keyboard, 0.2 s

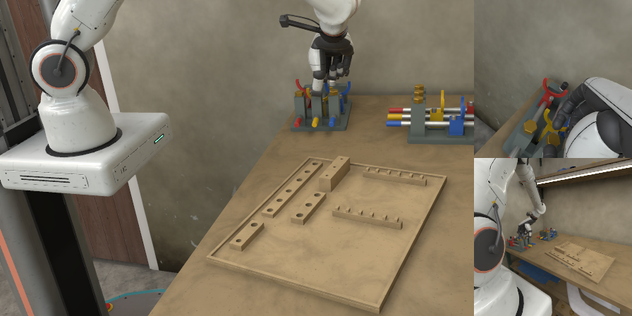R 152 443 1283, -19 98 3, 20 1 98, 14, tips 24 41 155, 24 92 157, 9 61 105, -14 57 93, -30 56 84. Base. Camera 541, -6 42 90, 99 13 0

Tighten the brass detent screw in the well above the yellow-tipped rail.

> d1 q18
